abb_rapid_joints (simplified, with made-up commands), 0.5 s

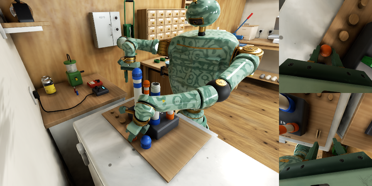R joints 116 70 -97 131 132 -108 76, 394 -281 161, 8 3 -100, 34 -94 0, 48. L joints 87 -2 -80 41 111 -85 -16, 628 -44 30, 6 -35 -94, -99 -17 0, 35. Torso joints 284. Camera 940 298 516, -64 -59 -49, -67 74 -4
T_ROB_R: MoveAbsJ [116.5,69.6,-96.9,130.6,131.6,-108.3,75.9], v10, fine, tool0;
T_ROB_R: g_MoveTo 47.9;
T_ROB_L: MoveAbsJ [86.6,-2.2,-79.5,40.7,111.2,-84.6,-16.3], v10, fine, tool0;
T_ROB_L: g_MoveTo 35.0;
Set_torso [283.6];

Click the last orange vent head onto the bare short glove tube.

T_ROB_L: MoveAbsJ [92.4,10.1,-76.3,57.2,118.4,-95.7,-8.5], v200, fine, tool0;
T_ROB_L: g_MoveTo 25.1;
